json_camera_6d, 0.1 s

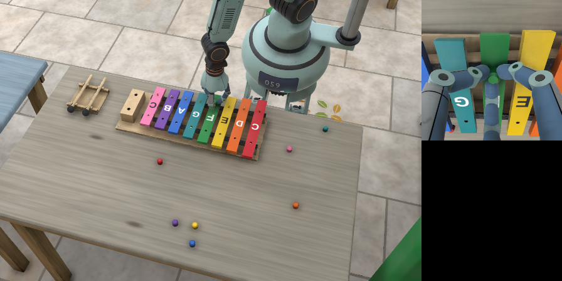R 13 -135 1563, 0 60 80, 71 57 -42, 11, tips 0 -11 144, 12 9 145, -12 7 145. Base. Camera 1235, 0 -60 -80
{"arm": {"position": [0.013, -0.135, 1.563], "rotation": [0.708, -0.566, 0.422, 0.706, 0.569, -0.422], "gripper": 0.011, "thumb": [0.000, -0.011, 0.144], "index": [0.012, 0.009, 0.145], "middle": [-0.012, 0.007, 0.145]}, "base": [0.000, 0.000, 0.000]}

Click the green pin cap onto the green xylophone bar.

{"arm": {"position": [0.013, -0.137, 1.561], "rotation": [0.707, -0.567, 0.423, 0.707, 0.566, -0.424], "gripper": 0.024, "thumb": [0.000, 0.010, 0.131], "index": [-0.016, -0.009, 0.123], "middle": [0.015, -0.009, 0.123]}, "base": [0.000, 0.000, 0.000]}
